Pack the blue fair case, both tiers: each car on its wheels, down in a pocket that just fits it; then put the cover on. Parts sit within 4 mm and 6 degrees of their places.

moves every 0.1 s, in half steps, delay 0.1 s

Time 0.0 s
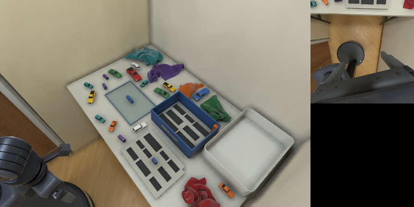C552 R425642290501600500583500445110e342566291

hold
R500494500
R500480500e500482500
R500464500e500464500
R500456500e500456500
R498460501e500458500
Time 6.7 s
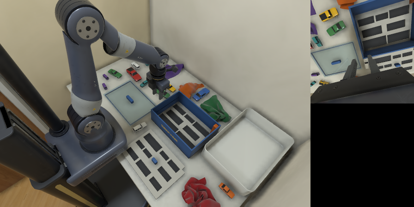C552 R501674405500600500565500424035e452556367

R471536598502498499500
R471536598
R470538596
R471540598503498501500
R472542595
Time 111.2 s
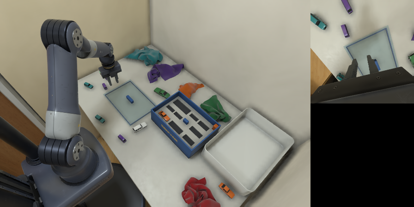C552 R433695448501600500587499549032e425581386

R426540553501504502500
R439552542501504502500
R454562533
R477552516
R493534504
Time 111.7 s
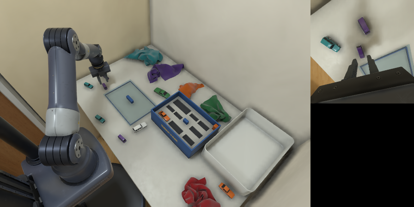C552 R417708459500600499588500547032e418593396

R499516498
hold
hold
hold
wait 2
R503498496
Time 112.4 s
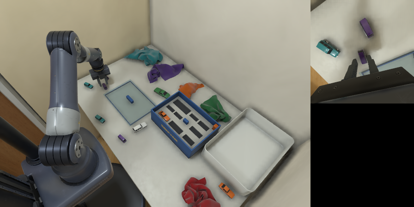C552 R416713460500600500588500547032e417596398

hold
hold
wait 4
R500504500502500499500
R500510500
R501518497
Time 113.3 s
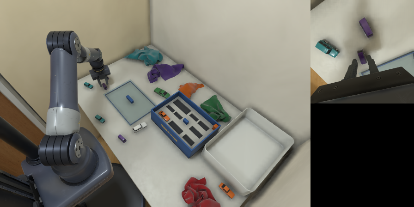C552 R416714460500600500588500547032e417597398

R501520497
R501516497
R500508500
R500502500
hold
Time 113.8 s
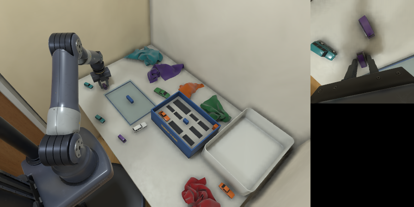C552 R416718460500600501588500547032e417599400

R501498497500500500469
R501498497
hold
hold
hold
hold
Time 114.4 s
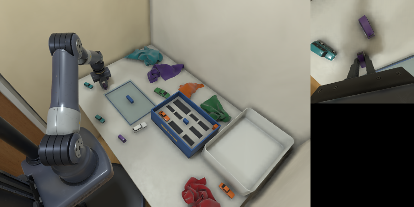C552 R416718460500600500588500547020e418599400

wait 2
R501486497
R504470495
R517448489
R531430482
R546424472500498500500
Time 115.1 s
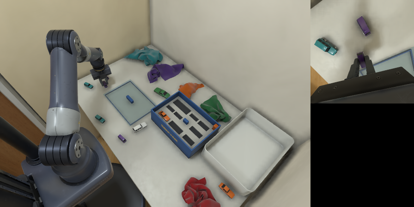C552 R419709459500600501588500547020e418594397

R561430465500496500500
R571440459500496500500
R578450456499496498500
R584460453497496499500
R587466451498496501500
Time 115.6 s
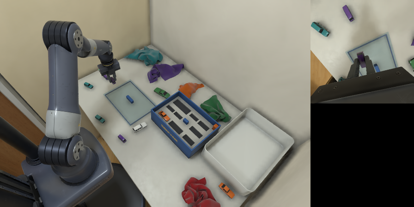C552 R437693449500600501587499550020e427580385

R589472450500496500500
R589476450499496498500
R591480449499496498500
R591484449500494500500
R589486450
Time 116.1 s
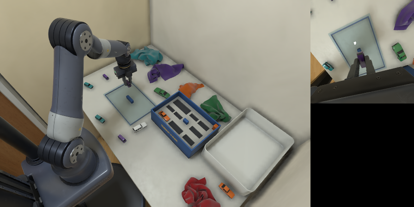C552 R465686434500600501584500554020e440573373

R588488448500496500500
R588492448499496498500
R591494449499496498500
R591498449500496500500
R593500448500496500500
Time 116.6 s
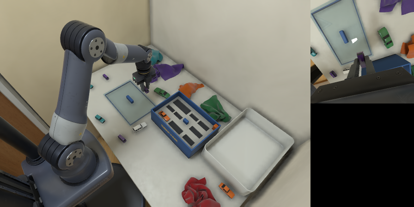C552 R488684422500600500582500557020e449572367

R589504450499494498500
R589510450
R587522451500496500500
R582532454500496500500
R561548466
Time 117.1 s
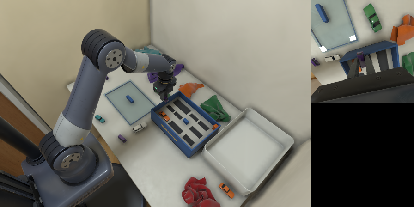C552 R515689407499600500579500561020e466578362

R538560478501498497500
R517552489
R503532496
R496516497
hold
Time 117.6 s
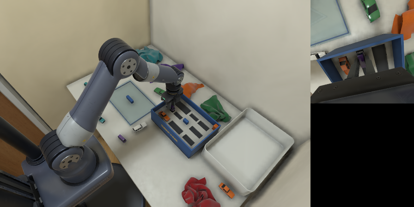C552 R520701405500600500579499561020e472585364

hold
hold
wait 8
R497500499500500500505
R497502499
R499506498
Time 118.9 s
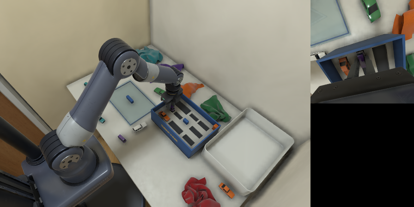C552 R520701405500600500579500561021e472585364

R499508498
R499510498
R499510498
R499506498
R499500498500500500510
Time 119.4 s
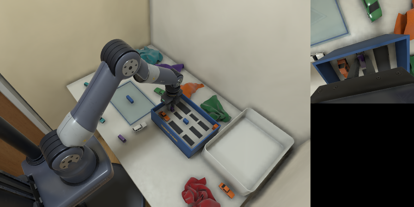C552 R520704405500600500579500561021e473586365

R499500498500500500506
hold
hold
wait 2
R497484499
R495468503
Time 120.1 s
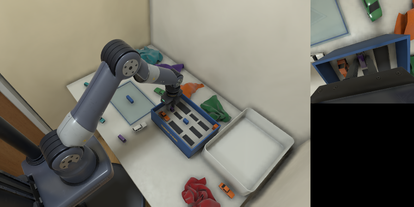C552 R520704405500600500579500561027e472586365

R481446512
R464434525
R440444542500498500500
R423466552500498500505
R415488559
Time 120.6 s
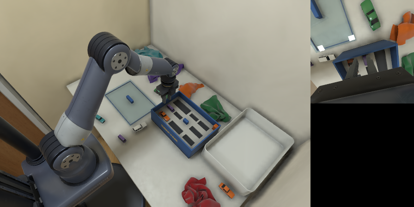C552 R510690412501600500578499562027e461578366

R416502561500498500500
R413512562
R415516561
R415520561501498502500
R415520561
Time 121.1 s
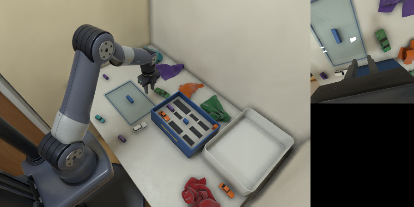C552 R488691428501600500578500563032e453578373

R414520560
R414520560
R416518561502498499500
R415516561
R416510561501498502500
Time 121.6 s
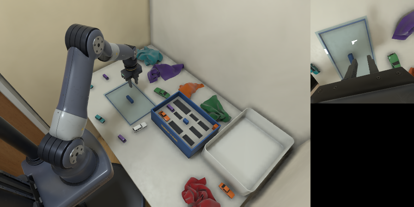C552 R462698447501600500577499564032e440585387

R416506561501498502500
R415502561
R413496562
R413492562501498502500
R416494561
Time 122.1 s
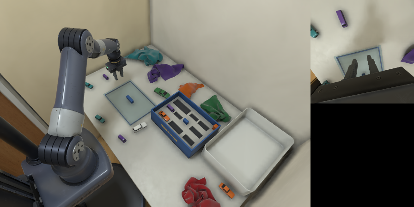C552 R438699465500600500576500565032e428594396

R415504561502498499500
R417520558502498499500
R432544548
R454560533
R477552516
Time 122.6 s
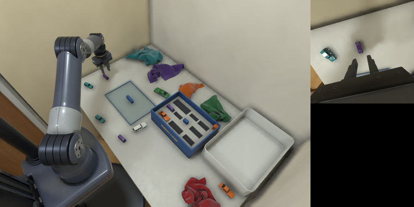C552 R418704480501600500575500566032e418607404

R491536505
R498516501
hold
R501498497
hold
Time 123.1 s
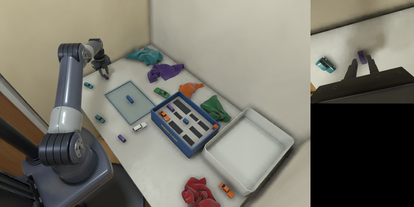C552 R414713482500600500575500566032e416614407

hold
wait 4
R502496499
hold
R501498497
hold
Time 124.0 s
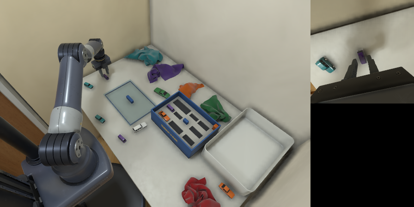C552 R415713482500600500575500566032e417614407

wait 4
R501508497500498500500
R501518497
R501522497501498502500
R500518496
R500510496
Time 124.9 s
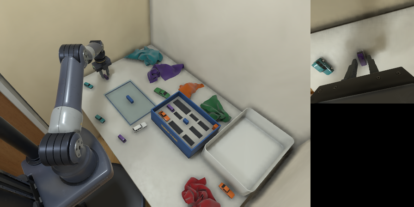C552 R415717482499600500574500567032e417616408

R499502498
hold
R501498497500500500469
hold
hold
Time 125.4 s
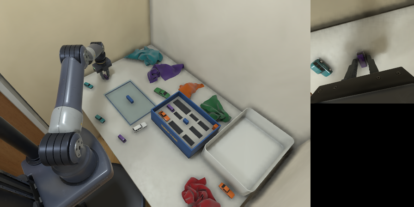C552 R415718482499600500574500567028e417617408

R499498498
hold
hold
R499484498
R503466496
R511442490
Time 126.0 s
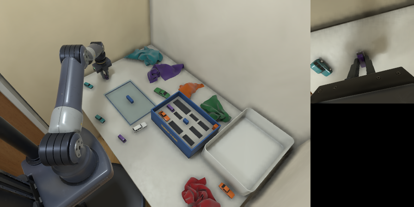C552 R415715482499600501574500567020e417615407

R526426480
R546424467
R566434453
R577450445
R582460440497502499500
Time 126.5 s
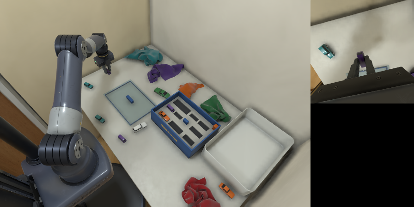C552 R424699475499600501574500567020e422600400

R585468439
R585476439
R587480438500502500500
R589484437
R587486438
